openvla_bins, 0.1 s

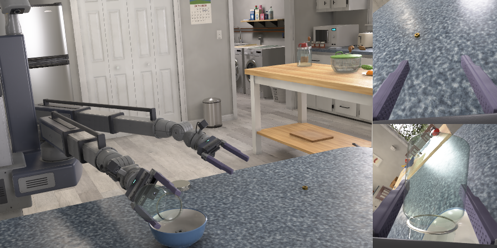R -48 192 1030, 54 30 -79, -52 85 -3, 77. L 166 130 1461, 76 45 -47, -64 40 -66, 80. Camera 1451, -7 -97 -23

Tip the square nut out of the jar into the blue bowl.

129 127 129 125 126 134 213 128 128 128 128 128 128 255
